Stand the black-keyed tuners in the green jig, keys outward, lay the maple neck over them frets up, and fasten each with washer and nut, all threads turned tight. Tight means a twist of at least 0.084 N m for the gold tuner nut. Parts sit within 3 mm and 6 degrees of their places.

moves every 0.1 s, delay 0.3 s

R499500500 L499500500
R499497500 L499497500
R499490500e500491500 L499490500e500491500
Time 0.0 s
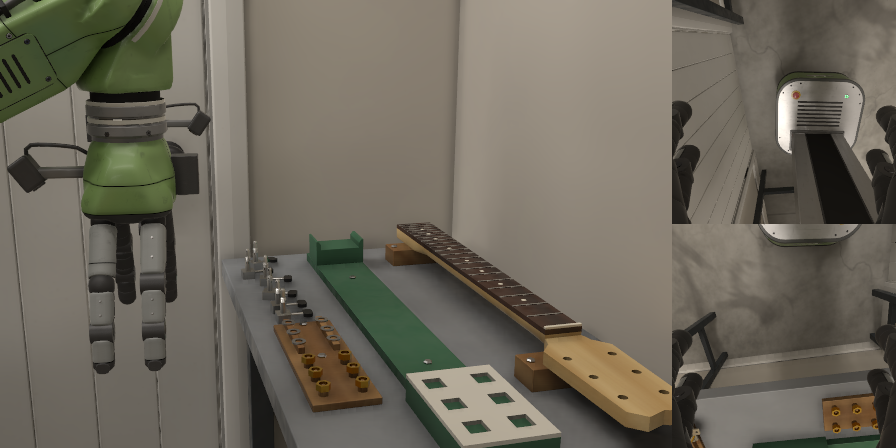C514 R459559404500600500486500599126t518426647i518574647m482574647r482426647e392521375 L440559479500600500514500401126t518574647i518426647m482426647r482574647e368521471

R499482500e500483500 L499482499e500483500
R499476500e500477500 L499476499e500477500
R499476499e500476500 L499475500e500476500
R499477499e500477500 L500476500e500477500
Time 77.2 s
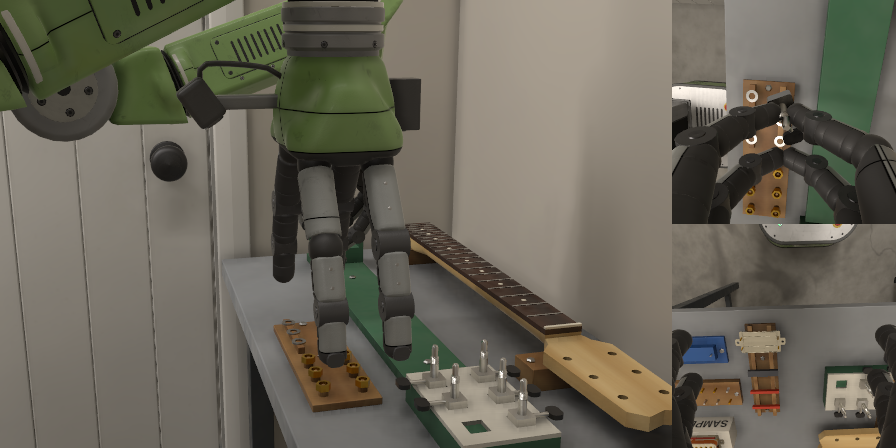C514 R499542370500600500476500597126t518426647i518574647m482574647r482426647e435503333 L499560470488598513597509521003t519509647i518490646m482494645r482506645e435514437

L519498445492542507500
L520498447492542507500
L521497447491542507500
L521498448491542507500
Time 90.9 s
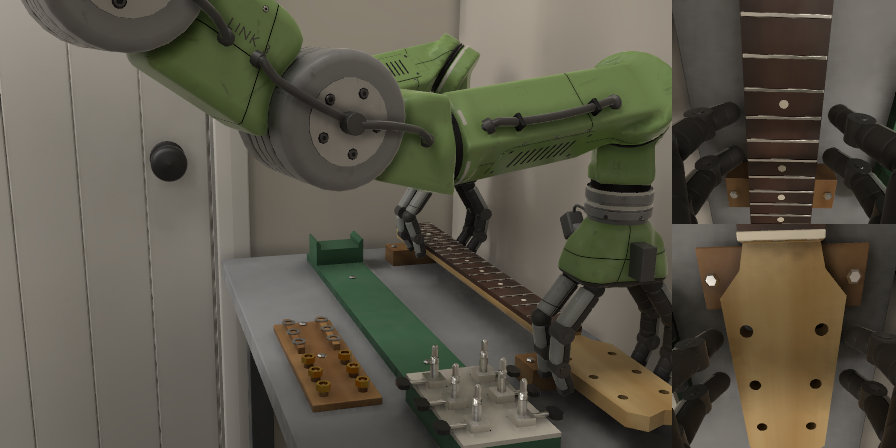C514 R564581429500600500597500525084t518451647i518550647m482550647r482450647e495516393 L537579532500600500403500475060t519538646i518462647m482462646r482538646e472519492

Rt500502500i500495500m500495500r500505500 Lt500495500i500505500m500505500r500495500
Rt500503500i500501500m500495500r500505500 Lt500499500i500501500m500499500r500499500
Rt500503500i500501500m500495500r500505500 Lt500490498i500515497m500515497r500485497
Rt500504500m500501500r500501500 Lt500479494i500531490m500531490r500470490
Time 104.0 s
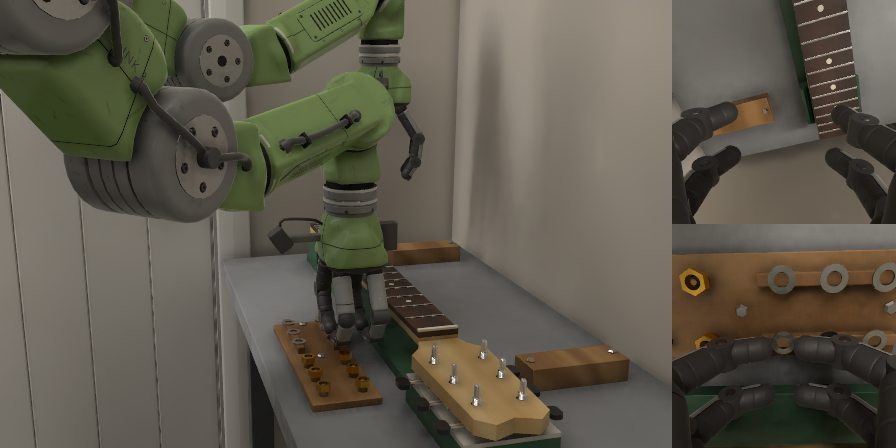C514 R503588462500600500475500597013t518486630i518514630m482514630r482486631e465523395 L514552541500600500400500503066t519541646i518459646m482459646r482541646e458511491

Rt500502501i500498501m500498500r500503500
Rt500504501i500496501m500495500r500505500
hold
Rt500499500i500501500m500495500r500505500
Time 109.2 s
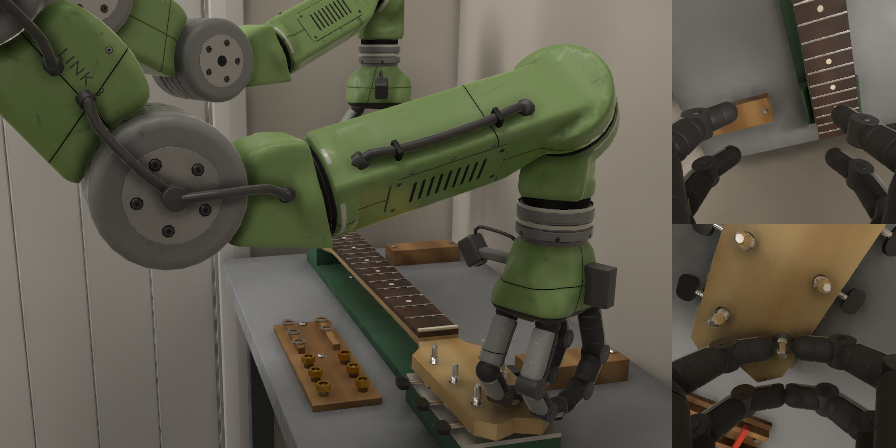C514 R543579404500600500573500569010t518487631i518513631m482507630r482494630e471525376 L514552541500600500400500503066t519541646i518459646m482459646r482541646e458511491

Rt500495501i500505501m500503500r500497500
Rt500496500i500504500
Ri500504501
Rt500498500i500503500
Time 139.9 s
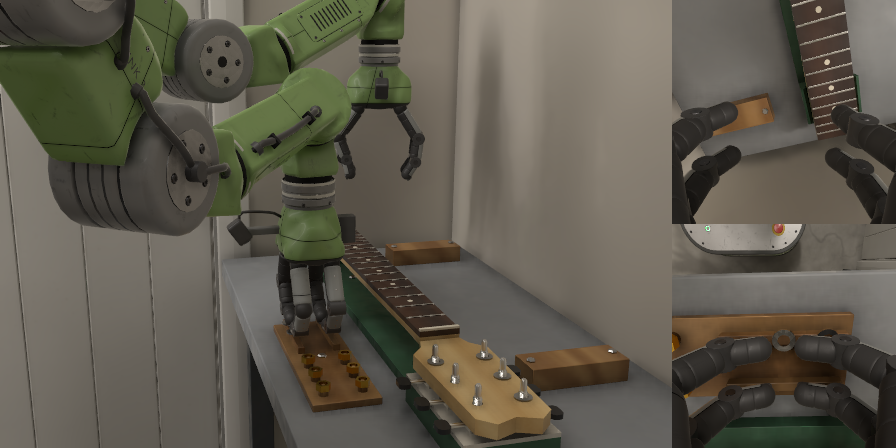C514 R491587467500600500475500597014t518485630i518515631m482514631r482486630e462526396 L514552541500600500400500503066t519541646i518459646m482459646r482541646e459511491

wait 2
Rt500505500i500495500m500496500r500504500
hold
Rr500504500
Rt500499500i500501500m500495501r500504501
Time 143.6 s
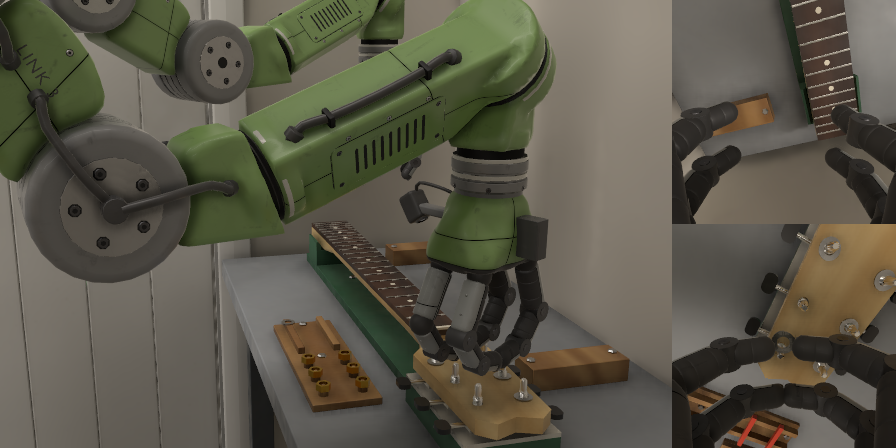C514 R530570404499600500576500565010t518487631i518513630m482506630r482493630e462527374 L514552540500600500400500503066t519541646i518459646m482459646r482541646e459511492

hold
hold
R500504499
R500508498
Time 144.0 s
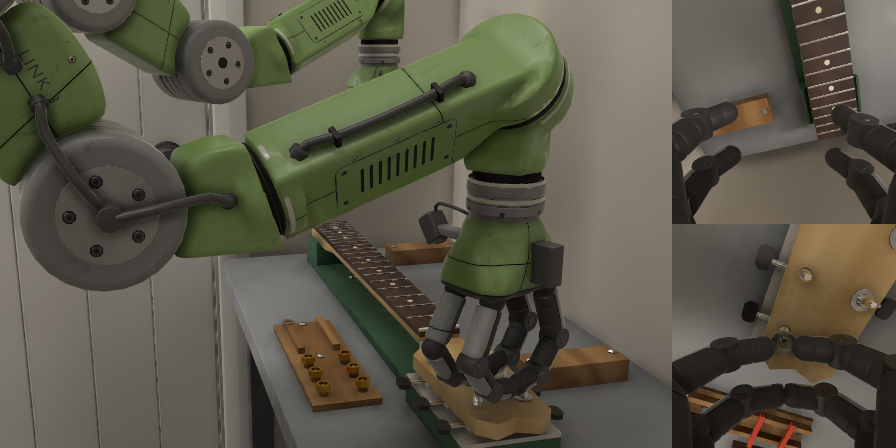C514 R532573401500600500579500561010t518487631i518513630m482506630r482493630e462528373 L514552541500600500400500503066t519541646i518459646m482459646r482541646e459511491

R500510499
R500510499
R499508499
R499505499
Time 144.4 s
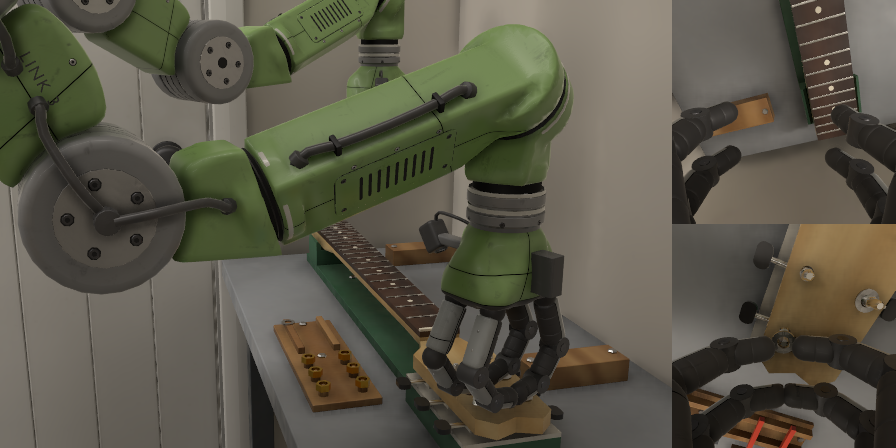C514 R532576401500600500579500561010t518487631i518513630m482506630r482493630e461528373 L514552541500600500400500503066t519541646i518459646m482459646r482541646e459511492

hold
hold
hold
Rt500502499i500497499m500498499r500502499
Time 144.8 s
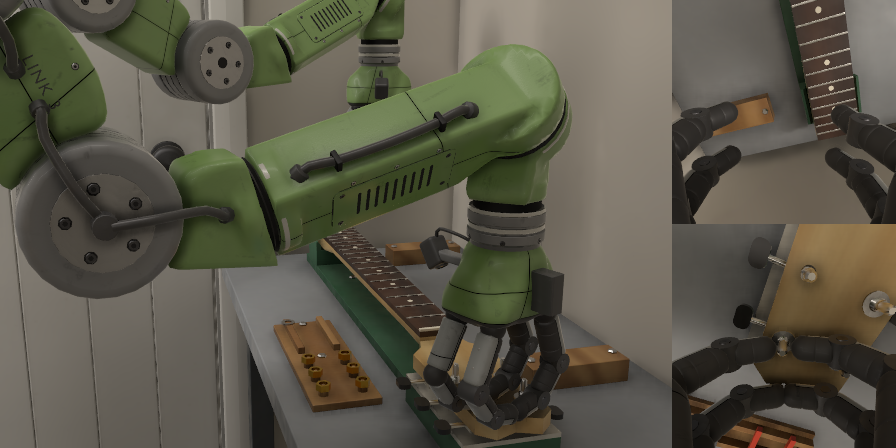C514 R532579401500600500579500561009t518488631i518513630m482506630r482493630e461529373 L514552541500600500400500503066t519541646i518459646m482459646r482541646e459511492

Rt500499500i500499500m500499500r500501500
Ri500501500m500501500r500499500
Rt500498500i500502500m500502500r500498500
Rt500497500i500503500m500503500r500497500
Rt500496500i500504500m500503500r500497500
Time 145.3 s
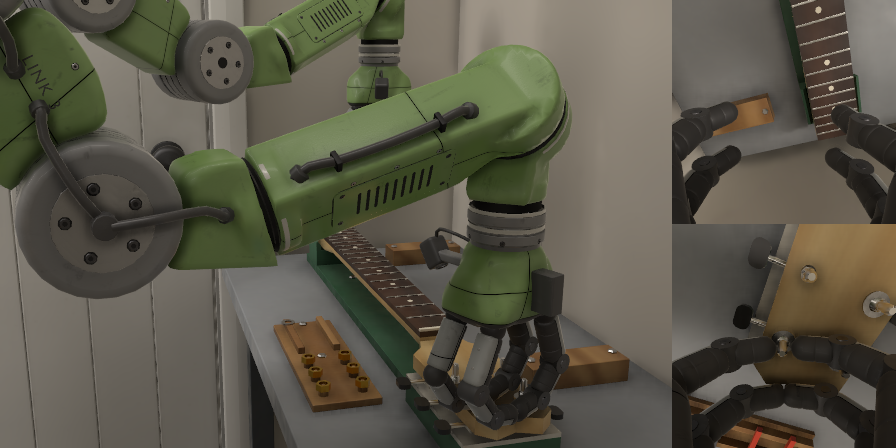C514 R532579401500600500579500561009t518488631i518513630m482506630r482493630e461529373 L514552541500600500400500503066t519541646i518459646m482459646r482541646e459511492

Rt500496500i500504500m500503500r500497500
Rt500498500
hold
hold
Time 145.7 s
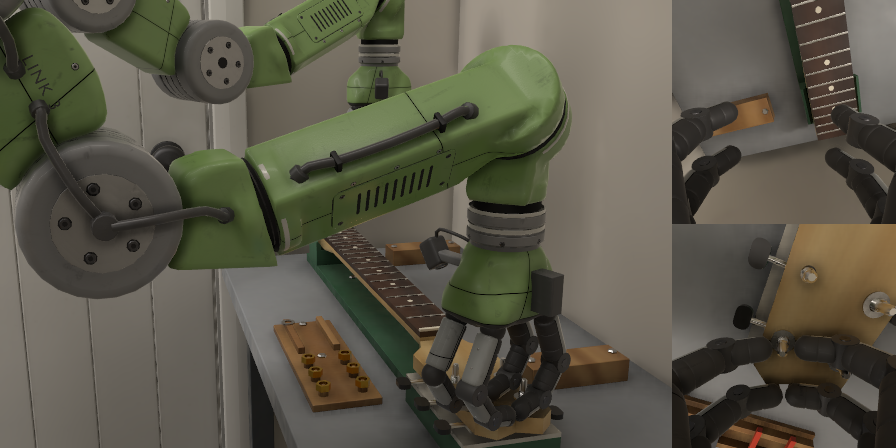C514 R532579401500600500579500561013t518485630i518515630m482508630r482491630e461529373 L514552541500600500400500503066t519541646i518459646m482459646r482541646e459511492

Rt500501500
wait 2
R499497499t500501500i500499500m500499500r500501500
R499493499
R498486502500499500500t500501500i500498500m500504500r500497500
R495481507500497500500i500497500
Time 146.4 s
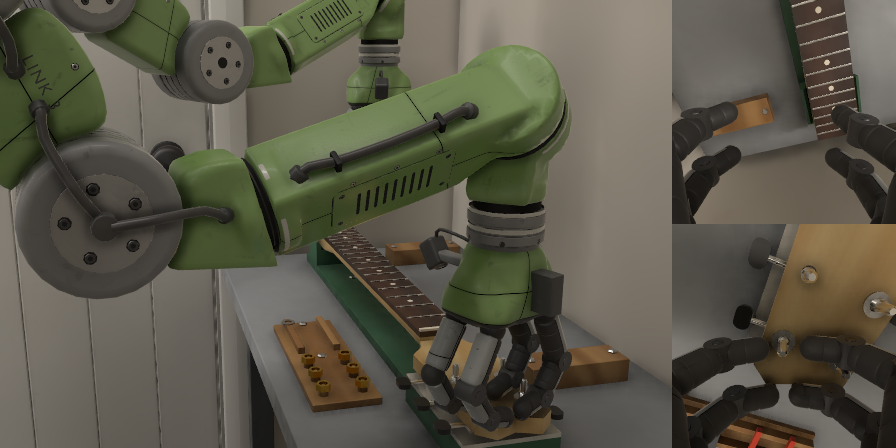C514 R532579401500600500579500561018t518484630i518518630m482511630r482488630e461529373 L514552541500600500400500503066t519541646i518459646m482459646r482541646e459511492

R487481522500490500500
R479484537500482500500
R473490546500478500500t500501500
R471496551500476500500
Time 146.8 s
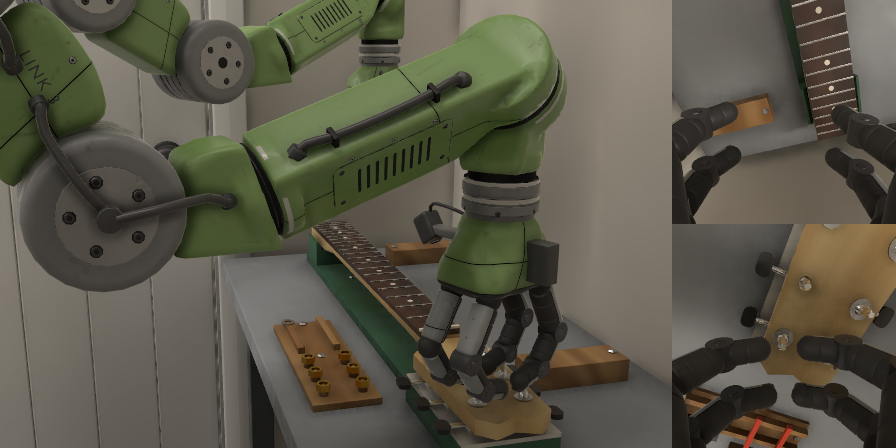C514 R531574402500600500578500562016t518485630i518516630m482513630r482487630e461528373 L514552541500600500400500503066t519541646i518459646m482459646r482541646e459511492

R470499553500476500500
R470500553501476501500
R469500552501475501500
R469499552501475501500
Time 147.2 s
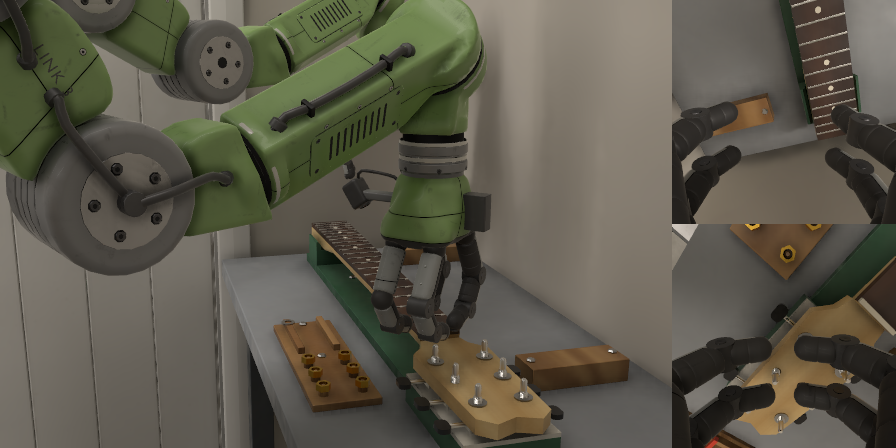C514 R519569424501600499551500586013t518485630i518515630m482514630r482486630e461526376 L514552541500600500400500503066t519541646i518459646m482459646r482541646e459511491

R469500552501476501500
R469500553501476500500
R468502553502476500500
R469507550502477501500
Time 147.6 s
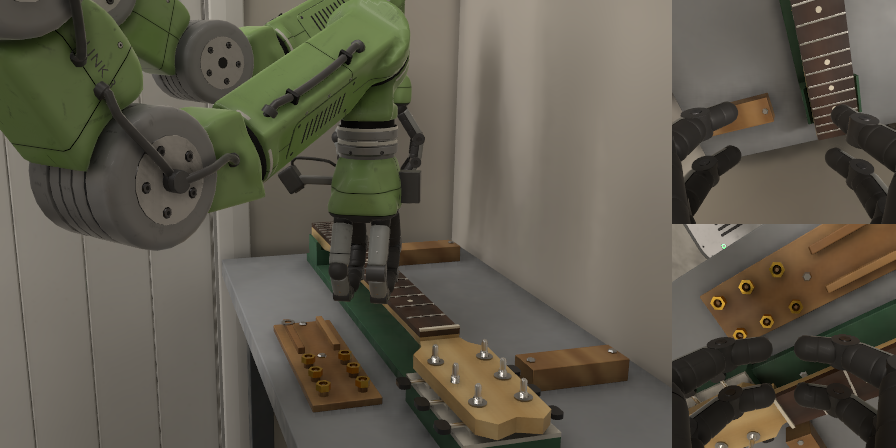C514 R505569448500600499516501599013t518486630i518515630m482514630r482486630e463525385 L514552541500600500400500503066t519541646i518459646m482459646r482541646e459511491

R477517538501482501500
R485526523501489500500
R493525510502495500500
R498518502
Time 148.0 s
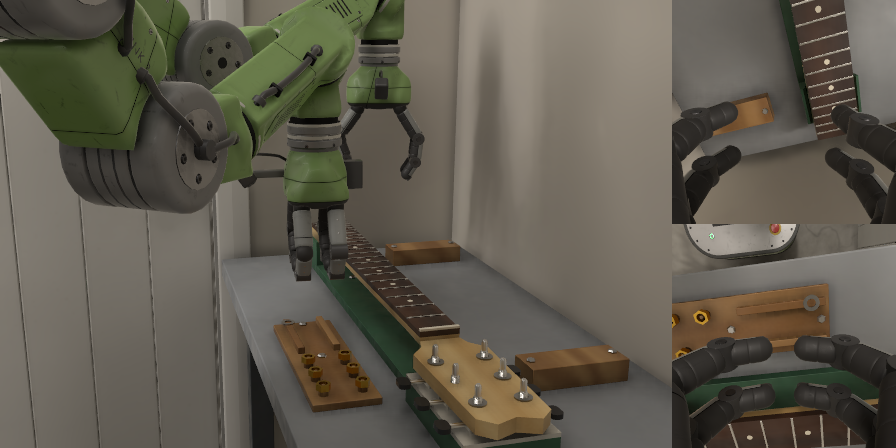C514 R492572470501600499481501598013t518486630i518515630m482514630r482486630e464523398 L514552541500600500400500503066t519541646i518459646m482459646r482541646e459511491

R500509499
hold
hold
hold
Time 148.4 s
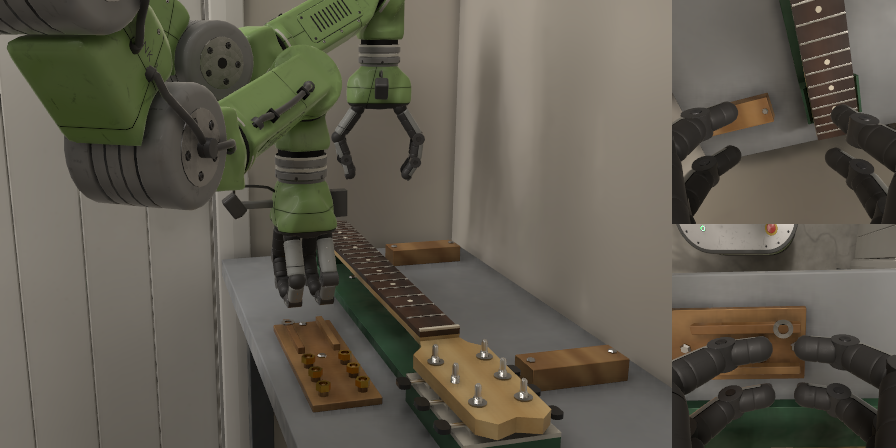C514 R489581475500600500475500597013t518486630i518515630m482514630r482486630e463523402 L514552541500600500400500503066t519541646i518459646m482459646r482541646e459511491

R499505499
R499510499
R500511499
R500510499500500500500
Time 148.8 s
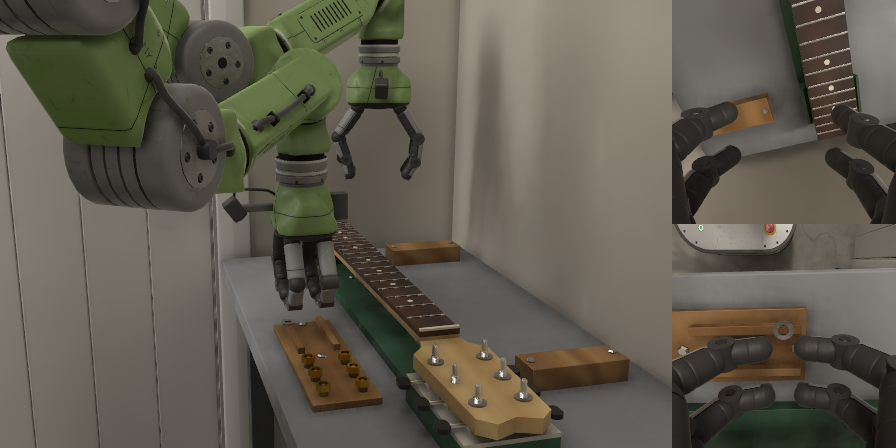C514 R490582475500600500475500597013t518486630i518515630m482514630r482486630e463523402 L514552541500600500400500503066t519541646i518459646m482459646r482541646e459511491

R499508499
R499505499
hold
Rm500501501r500500501
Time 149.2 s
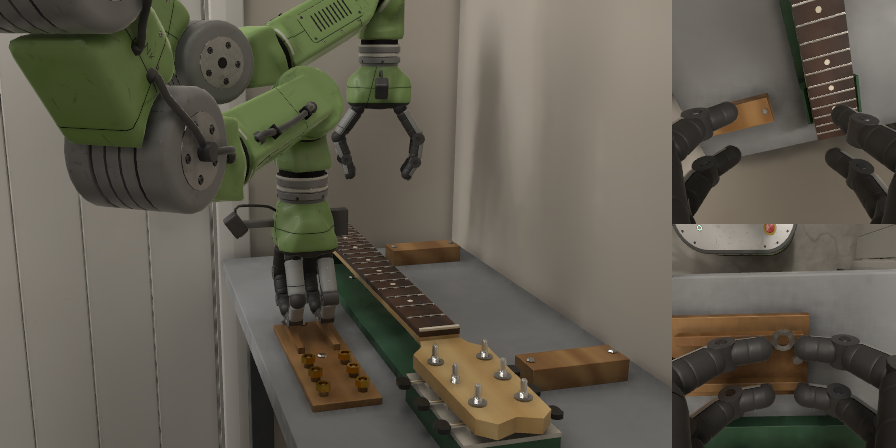C514 R490587475500600500475500597013t518486630i518515630m482514630r482486630e463524402 L514552541500600500400500503066t519541646i518459646m482459646r482541646e459511491

Ri500501501
Rt500499501
Rt500502501i500498501m500498501r500502501
Rt500505500i500496500m500495500r500505500
Rt500505500i500495500
Rt500499500i500499500m500495500r500505500
Rm500495500r500505500
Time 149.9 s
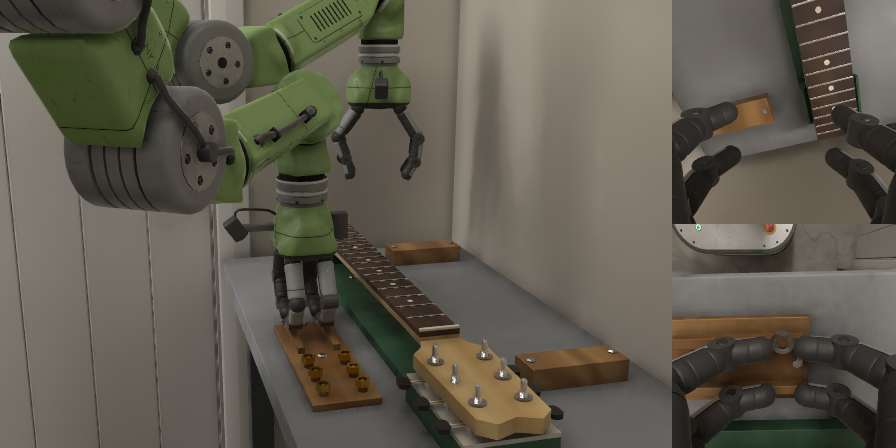C514 R489587475500600500475500597011t518486631i518514631m482514631r482486631e463524402 L514552541500600500400500503066t519541646i518459646m482459646r482541646e459511491

Rm500495500r500505500
Rt500501500m500499500r500501500
Rt500503499i500496498m500498498r500502498
Rt500504498i500494497m500496497r500504497
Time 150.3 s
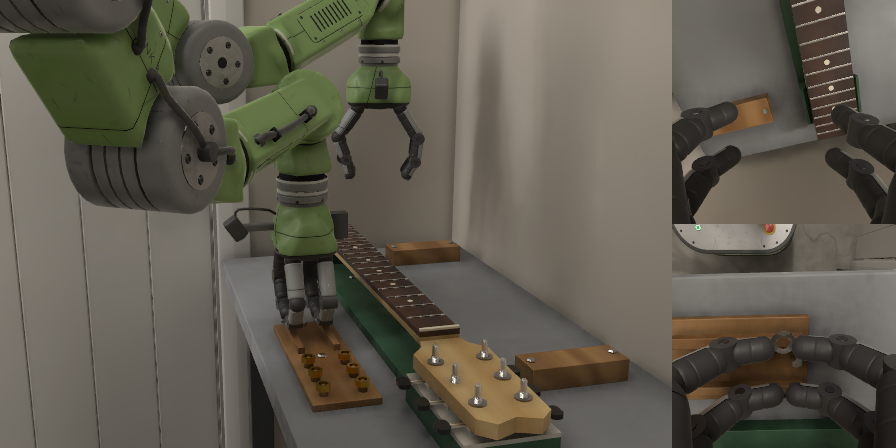C514 R489587475500600500475500597011t518487630i518513631m482508631r482492631e463524402 L514552541500600500400500503066t519541646i518459646m482459646r482541646e459511491

hold
Rt500504498
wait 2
R499499498
R499497498
R500494499
R500490499
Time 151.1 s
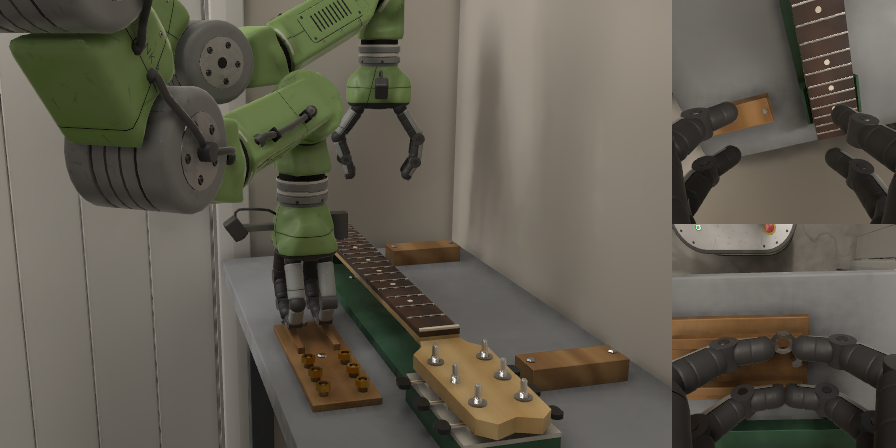C514 R489587475500600500475500597010t518487630i518513631m482506629r482494629e463524402 L514552541500600500400500503066t519541646i518459646m482459646r482541646e459511491

R499485499
R500479497500497500500
R506473490500484500500
R513472481500470500500
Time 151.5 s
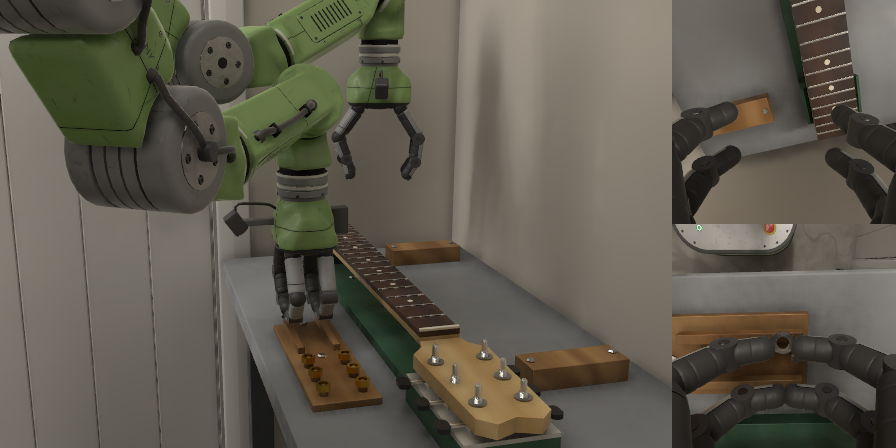C514 R490585475500600500475500597010t518487631i518513631m482506629r482494629e463524402 L514552541500600500400500503066t519541646i518459646m482459646r482541646e459511491

R517481473499459500500
R519492469499452500500
R519497468499450500500
R517499467499450500500
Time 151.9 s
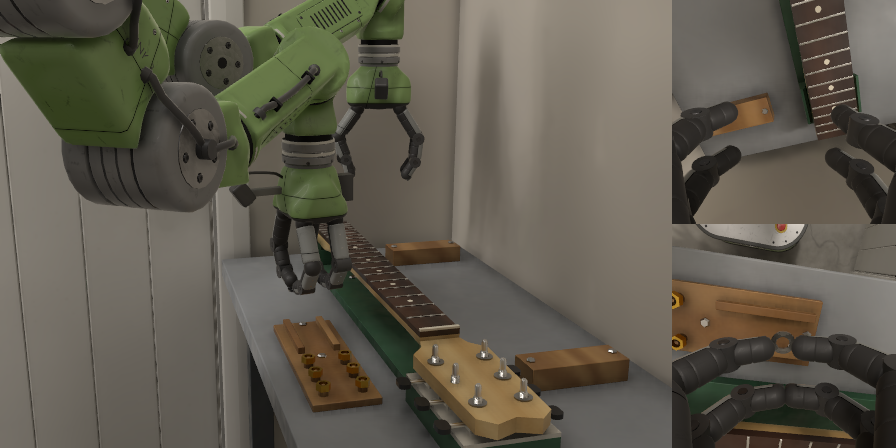C514 R492574471500600501453499588010t518487631i518513631m482506629r482494629e463523399 L514552541500600500400500503066t519541646i518459646m482459646r482541646e459511491

R516500465500450500500
R516500463500449500500
R516500462500449499500
R517500461500449499500
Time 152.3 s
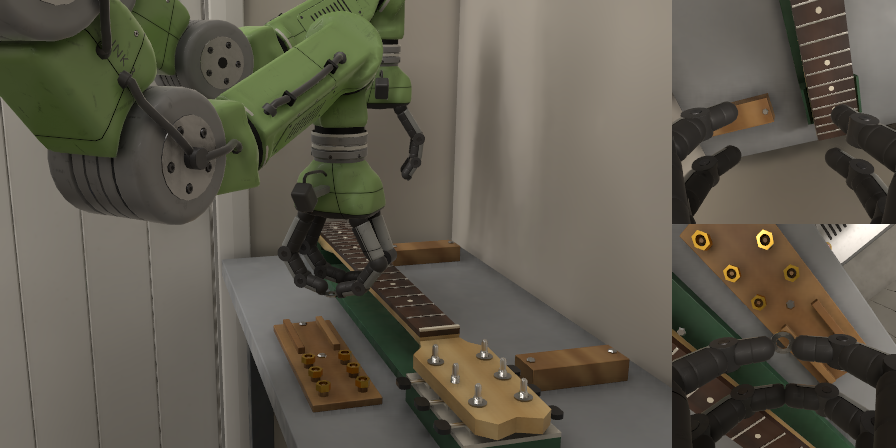C514 R501572457500600500406500533010t518487631i518513631m482506629r482494629e464523391 L514552541500600500400500503066t519541646i518459646m482459646r482541646e459511491

R517500460499450499500
R518500459499450499500
R518500460499452500500
R517500463499457500500
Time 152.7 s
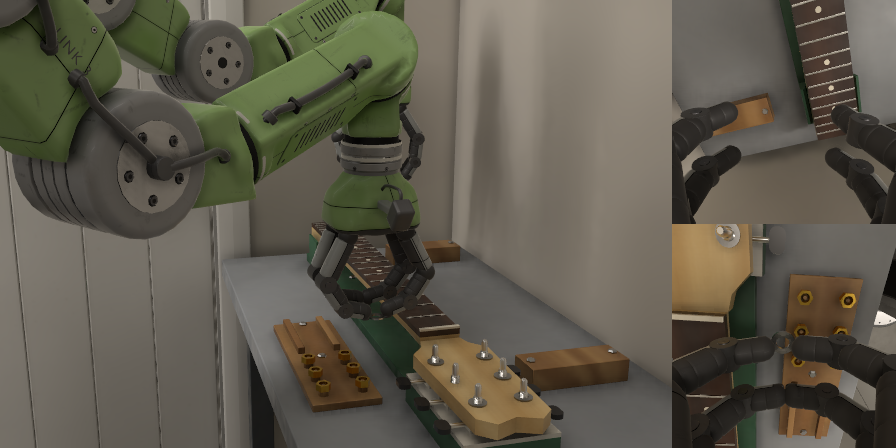C514 R509572441500600501409500458010t518487631i518513631m482506629r482494629e461522381 L514552541500600500400500503066t519541646i518459646m482459646r482541646e459511492

R514501469500464499500
R511501475500471499500
R508501482499480500500
R505502489499488500500
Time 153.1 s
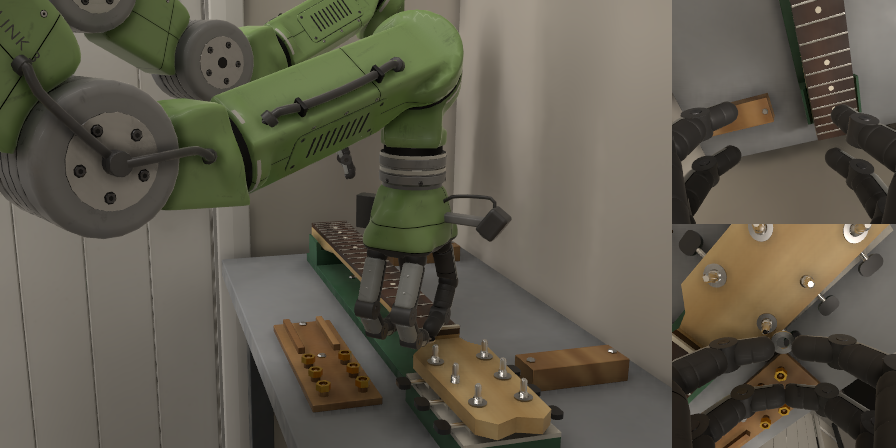C514 R517572424499600500459500409010t518487631i518513631m482506629r482494629e458520375 L514552541500600500400500503066t519541646i518459646m482459646r482541646e459511492

R502501495500494499500
R500500498
hold
hold
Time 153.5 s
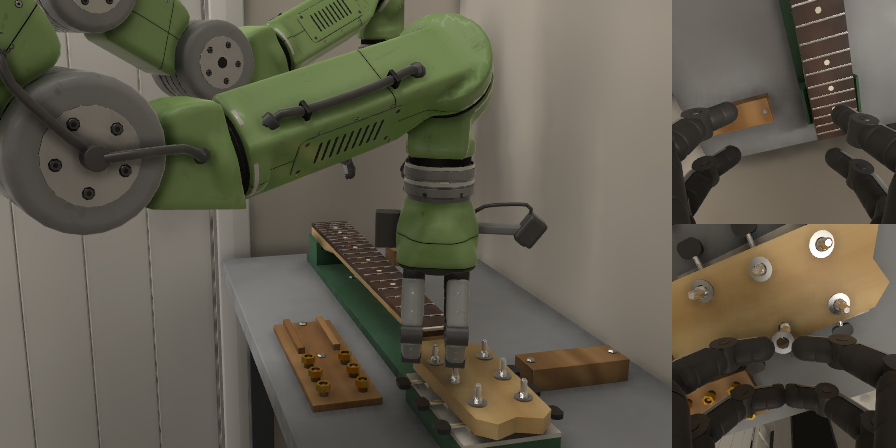C514 R521573416499600500490500400010t518487631i518513631m482506629r482494629e457519373 L514552541500600500400500503066t519541646i518459646m482459646r482541646e459511492

R499504499
R499509499
R499510499
R499510499
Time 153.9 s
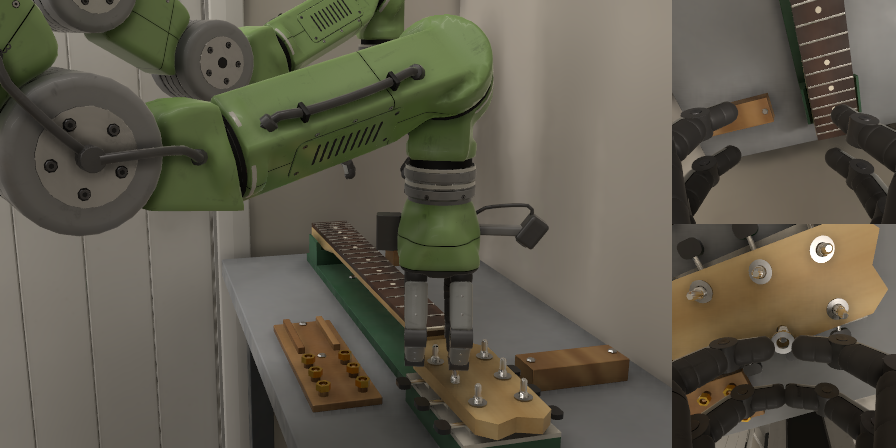C514 R521574415500600500492500400010t518487631i518513631m482506629r482494629e457519373 L514552541500600500400500503066t519541646i518459646m482459646r482541646e459511492

R499508499
R499505499
R499501499500500500500
R499500499
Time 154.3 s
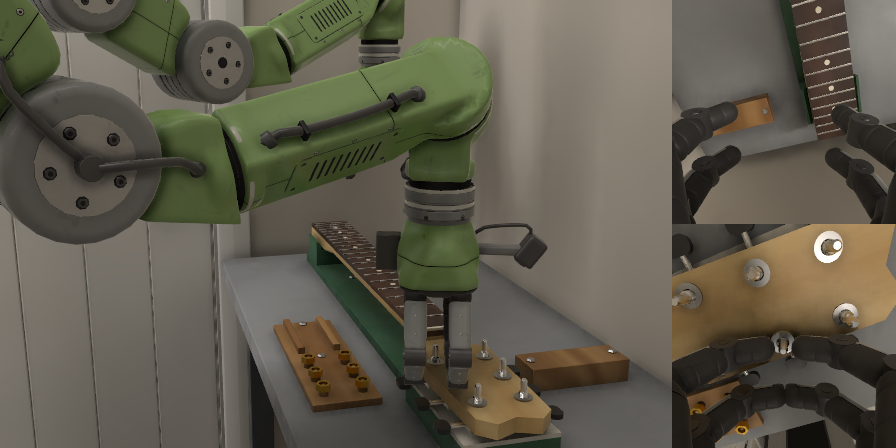C514 R521578415500600500492500400010t518487631i518513631m482506629r482494629e457520373 L514552541500600500400500503066t519541646i518459646m482459646r482541646e459511492

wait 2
Rt500502499i500497499m500498499r500502499
Rt500501500i500499500m500499500r500501500
Rt500499500i500501500m500501500r500499500
Rt500498500i500502500m500502500r500498500
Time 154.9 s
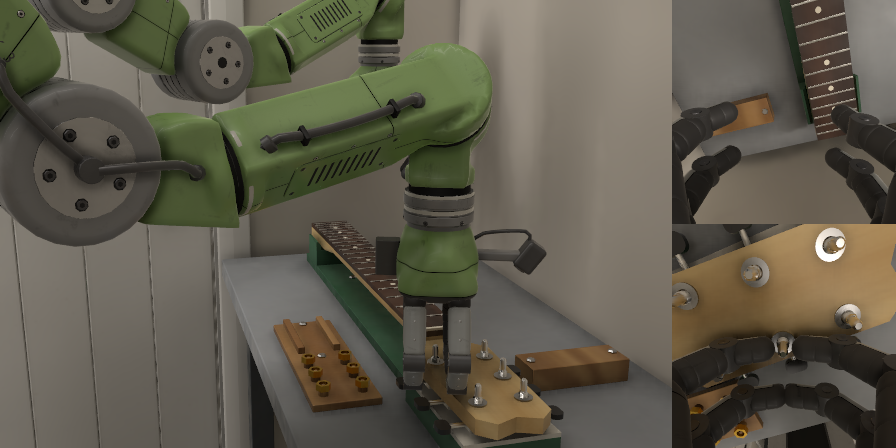C514 R521579415500600500492500400010t518487630i518513631m482506629r482494629e457521373 L514552541500600500400500503066t519541646i518459646m482459646r482541646e459511492

Rt500497500i500503500m500503500r500497500
Rt500496500i500504500m500503500r500497500
Rt500496500i500505500m500503500r500497500
Rt500496501
hold
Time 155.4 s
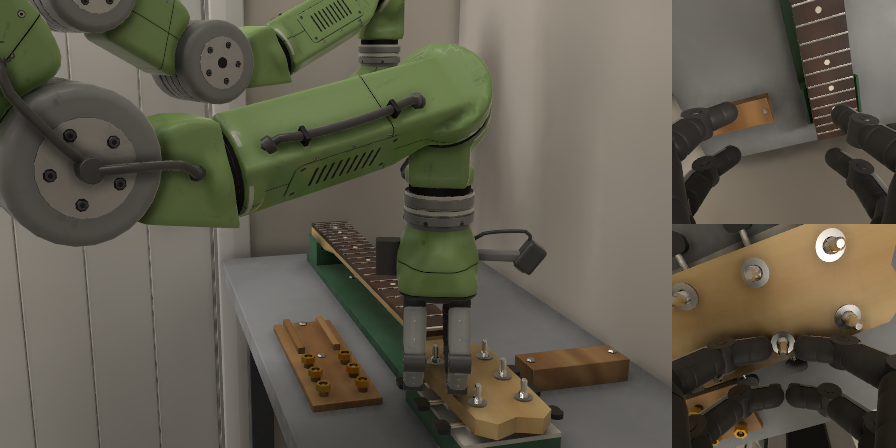C514 R521579415500600500492500400013t518485630i518515630m482509630r482491630e457521373 L514552541500600500400500503066t519541646i518459646m482459646r482541646e459511492

Ri500501501
Ri500499501
Ri500498500
Rt500499500i500497500
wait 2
R499492499
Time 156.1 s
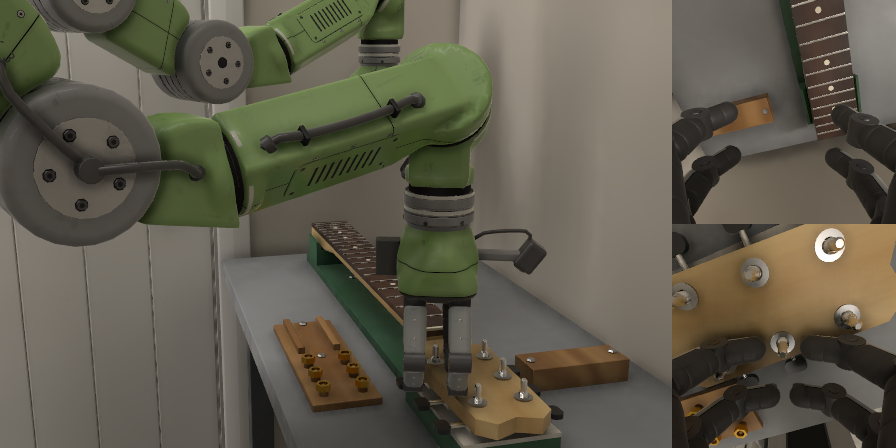C514 R521579415500600500492500400020t518481631i518518631m482511630r482489630e457521373 L514552541500600500400500503066t519541646i518459646m482459646r482541646e459511492

R499484499
R499475499t500503500m500503500r500496500
R499470499m500504500
R500474500t500503500
R499483500m500502501r500498501
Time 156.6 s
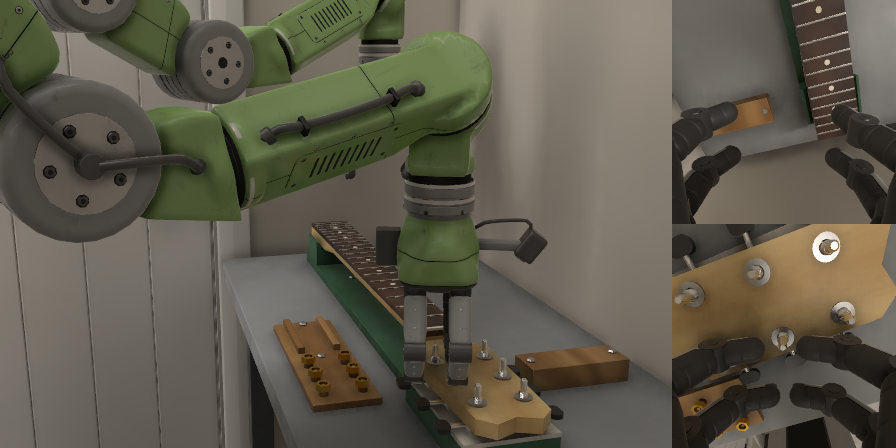C514 R521576415500600500492500400019t518481630i518516631m482511630r482489630e457520373 L514552541500600500400500503066t519541646i518459646m482459646r482541646e459511492

R499492499
hold
hold
hold
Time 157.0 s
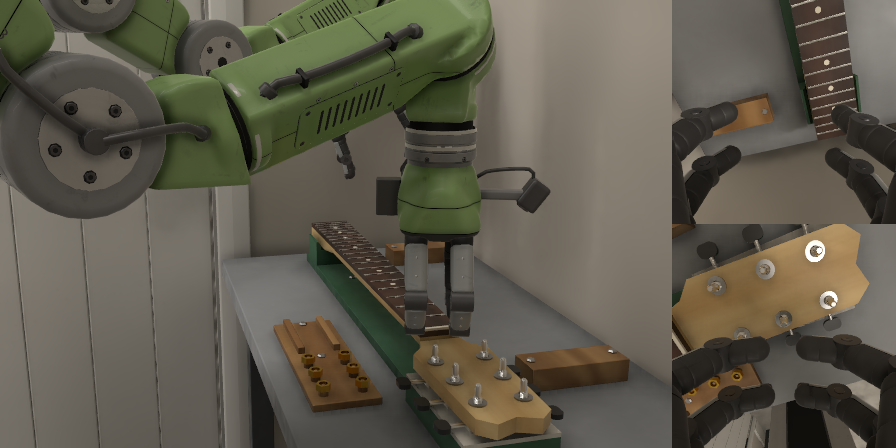C514 R521565416500600500492500400016t518484630i518516631m482515630r482485630e458516373 L514552541500600500400500503066t519541646i518459646m482459646r482541646e459511492

Rm500501500r500499500
Rt500494506i500506506m500507506r500493506
Rt500479515i500524516m500525516r500475516
Rt500458517i500540517m500540517r500460517
Rt500452510i500546510m500546510r500454510
Rt500465502i500533502
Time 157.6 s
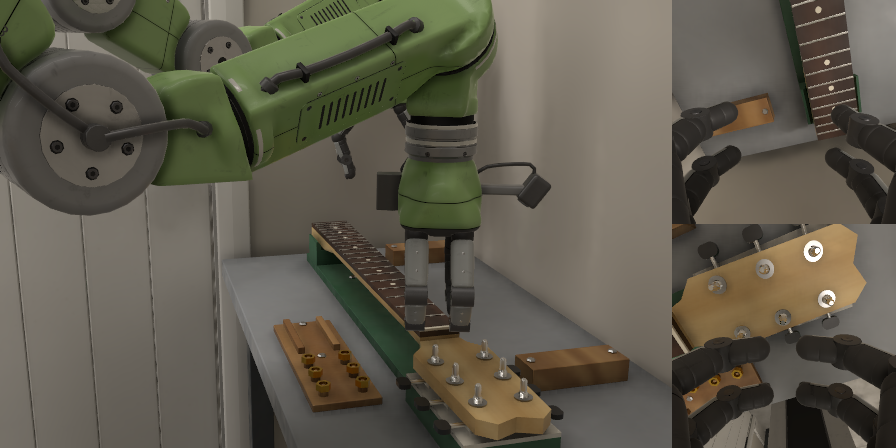C514 R521565415500600500492500400018t518483632i518517632m482517632r482483632e458516373 L514552541500600500400500503066t519541646i518459646m482459646r482541646e459511492

Rt500481498i500522498m500521498r500479498
Rm500510498r500490498
hold
Rt500496498i500504498
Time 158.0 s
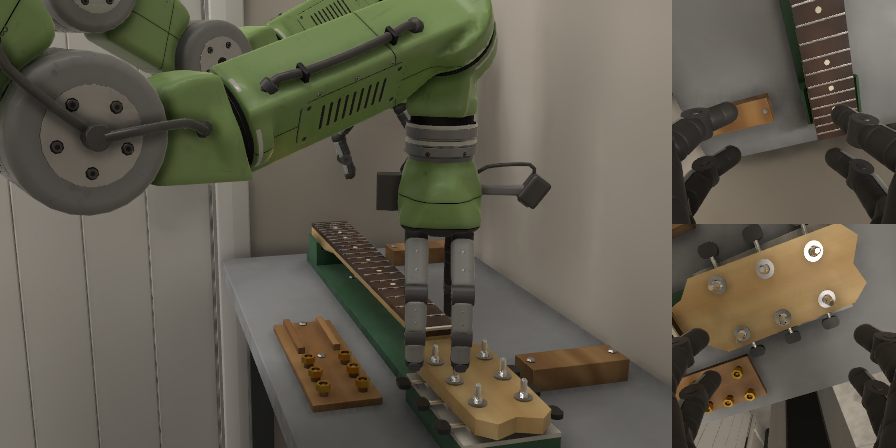C514 R521565415500600500492500400114t518433648i518564649m482564649r482436649e458516373 L514552541500600500400500503066t519541646i518459646m482459646r482541646e459511492

Rt500494497i500504498m500497501r500504501
Rt500494497i500504498m500496502
Rt500494497i500504498m500496502r500504502
Rt500494497i500504498m500496502r500504502
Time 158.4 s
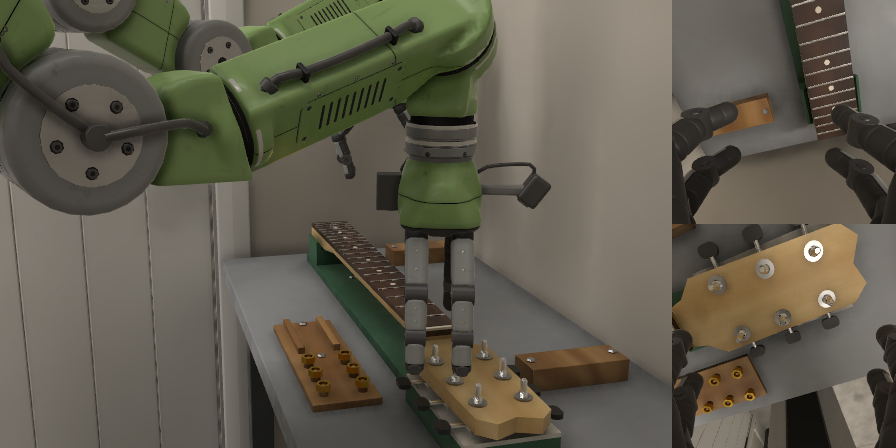C514 R521565415500600500492500400126t518426647i518575647m482574647r482427647e458516373 L514552541500600500400500503066t519541646i518459646m482459646r482541646e459511492

Rt500494497i500504498m500495502r500505502
Rt500494497i500504498
Rt500494497i500504498m500495502r500505502
Rt500495496i500504497m500495501r500505501
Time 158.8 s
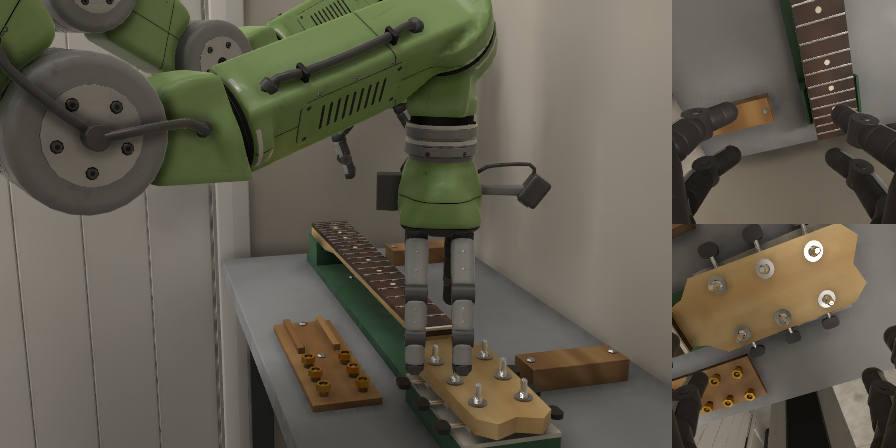C514 R521565415500600500492500400126t518418643i518579644m482570649r482431649e458516373 L514552541500600500400500503066t519541646i518459646m482459646r482541646e459511492

Rt500495496i500504497m500495501
Rt500495496i500504498m500495501r500505501
Rt500495496i500504498m500495501r500505501
Rt500496497i500504498m500495501
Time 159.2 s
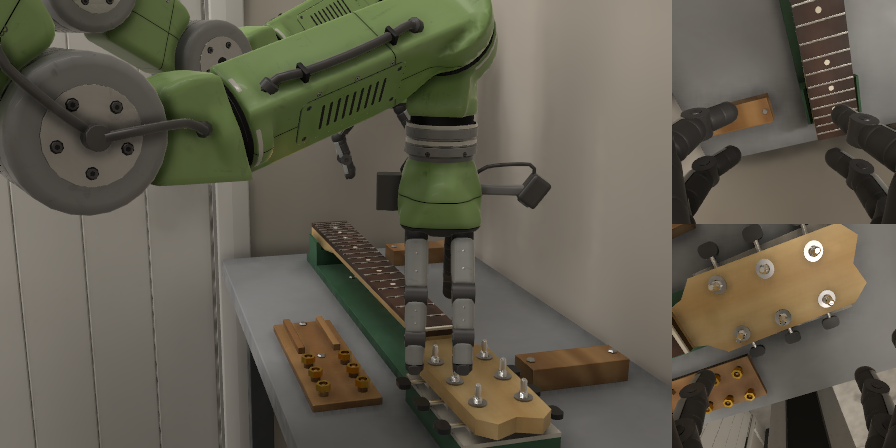C514 R521565415500600500492500400126t518411640i518583642m482565651r482436650e458516373 L514552541500600500400500503066t519541646i518459646m482459646r482541646e459511492

R499500500500501500500t500496497i500508495m500491502r500509502
R495501503500508500500t500498498i500508495m500491501r500509501
R489502508500517500500t500498498i500508494m500491501r500509501
R482504515500530500500t500499499i500507494m500491501r500509501
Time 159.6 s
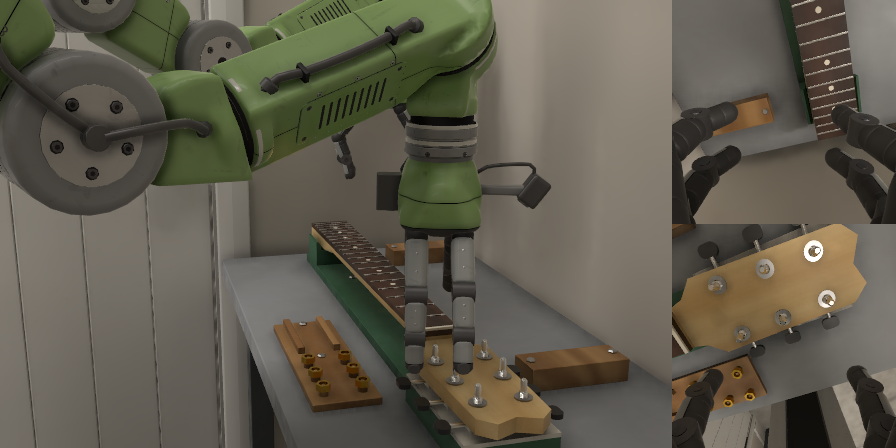C514 R521565415500600500492500400126t518405634i518588639m482558652r482442652e458516373 L514552541500600500400500503066t519541646i518459646m482459646r482541646e459511492

R475506522500541500500t500501500i500507494m500491500r500509500
R470508526500548500500t500501501i500504497m500491501r500509501
R468508527501550500500t500501501m500491500r500509500
R467509529501550500500t500502502i500501499m500491500r500509500
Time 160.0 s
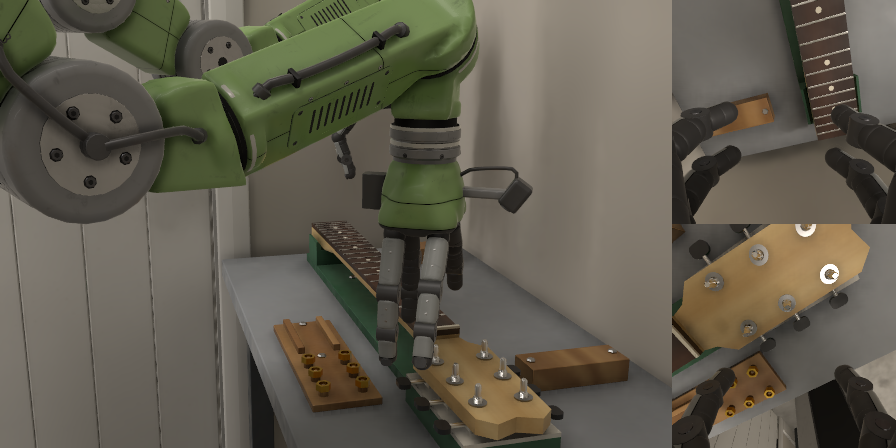C514 R517566419500600499466499406126t518402632i518597633m482548653r482452653e457518373 L514552541500600500400500503066t519541646i518459646m482459646r482541646e459511492

R466510529500550500500t500501501i500502499r500508500
R469513526500545500500m500495499r500507499
R474516523501537500500m500496499
R484516514501523501500m500497499r500503499
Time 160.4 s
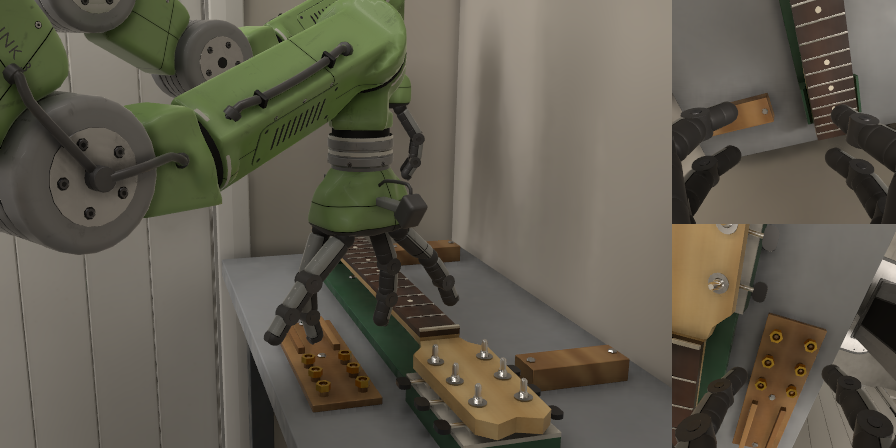C514 R503570432500600500411500454126t518404633i518602630m482537654r482463653e455523373 L514552541500600500400500503066t519541646i518459646m482459646r482541646e459511492

R493514506501511501500m500496499r500503499
R498508501r500503499
Rm500497499r500503499
Rm500497499r500503499
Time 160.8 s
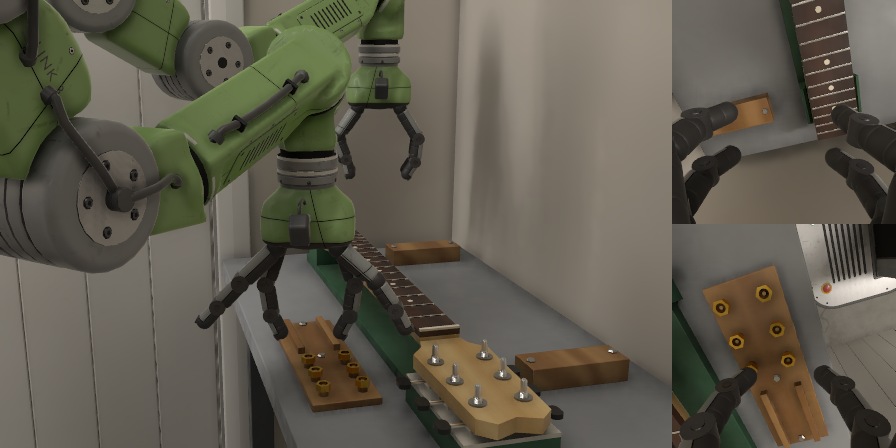C514 R493576441501600499400501504126t518404634i518604628m482532653r482470653e455527376 L514552541500600500400500503066t519541646i518459646m482459646r482541646e459511492

Rm500497499r500503499
Rm500497499r500503499
Rm500497499r500503499
hold
